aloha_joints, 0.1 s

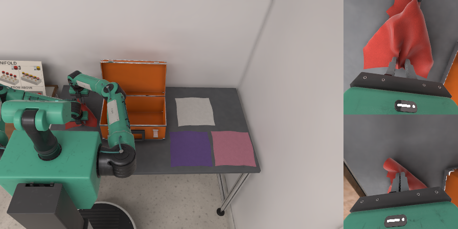R joints 88 -9 -116 44 -73 71 -128, 703 95 60, 1 0 -100, -1 -100 0, 2. L joints 87 25 -116 104 60 -66 98, 567 81 16, 30 4 -95, 13 -99 0, 25. Torso joints 709. Base. Camera -436 -363 1329, 64 -8 -77, -3 -100 8
[1.513, 0.430, -2.021, 1.823, 1.048, -1.149, 1.719, 0.23, 1.534, -0.160, -2.019, 0.774, -1.274, 1.231, -2.238, 0.02, 0.709, 0.000, 0.000, 0.000]

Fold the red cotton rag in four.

[1.507, 0.430, -2.024, 1.818, 1.044, -1.143, 1.718, 0.14, 1.534, -0.161, -2.019, 0.770, -1.274, 1.231, -2.240, 0.00, 0.709, 0.000, 0.000, 0.000]
